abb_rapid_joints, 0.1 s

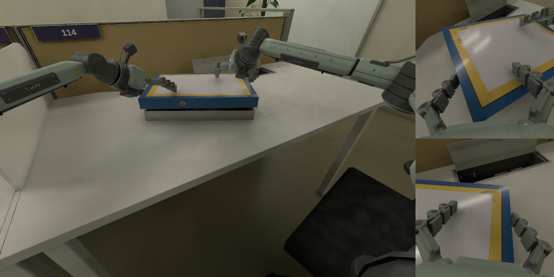R joints 89 67 -83 90 -130 61 66, 733 -479 83, 73 -28 -62, -48 -86 -18, 116. L joints 87 9 -83 64 -91 38 13, 749 -185 78, 44 -70 -55, -71 -65 26, 116. Torso joints 194. Camera 145 -42 319, 71 -39 -59, -48 -88 0
T_ROB_R: MoveAbsJ [88.6,66.5,-82.9,90.2,-129.6,60.6,66.5], vmax, fine, tool0;
T_ROB_R: g_MoveTo 116.0;
T_ROB_L: MoveAbsJ [87.3,9.2,-83.0,64.0,-90.9,38.4,12.8], vmax, fine, tool0;
T_ROB_L: g_MoveTo 116.0;
Set_torso [193.8];

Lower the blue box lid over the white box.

T_ROB_R: MoveAbsJ [88.2,66.5,-82.8,90.8,-130.2,60.0,67.6], vmax, fine, tool0;
T_ROB_L: MoveAbsJ [86.6,9.2,-82.9,64.6,-91.1,37.1,11.8], vmax, fine, tool0;
T_ROB_L: g_MoveTo 115.5;
